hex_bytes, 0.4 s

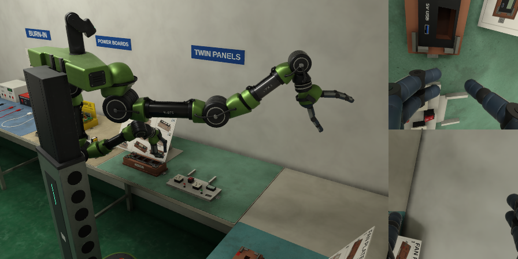R 498 464 1159, 81 58 -11, 58 -81 -8, 126, tips 0 -75 146, 12 73 146, -12 74 147. L -197 885 1681, 30 94 14, 49 -28 83, 29, tips 0 23 145, 12 -23 146, -12 -23 146. Base. Camera 1831, -1 41 91, 100 2 0

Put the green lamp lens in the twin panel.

8008008008008008000008008008008008008008008008003B86A78BB82F5AF6CFD958007BD7F180083F7F780083D7F7800800800
